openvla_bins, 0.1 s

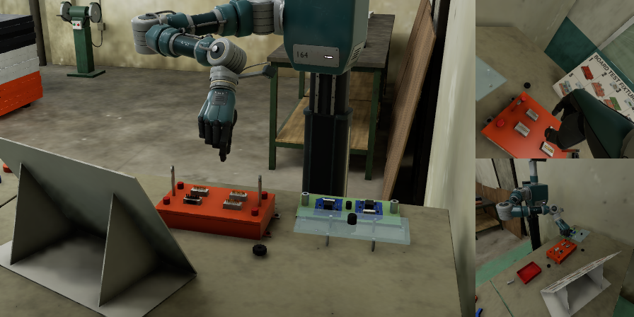R -29 -15 1283, 0 93 36, -18 36 -92, 16, tips 15 25 124, 16 68 126, 6 43 74, -10 40 66, -21 39 60. Base. Camera 624, 0 -93 -37

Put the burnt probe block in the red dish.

125 132 129 128 131 129 43 128 128 128 128 128 128 128 128 128 128 128 128 128 128 128 128 128 128
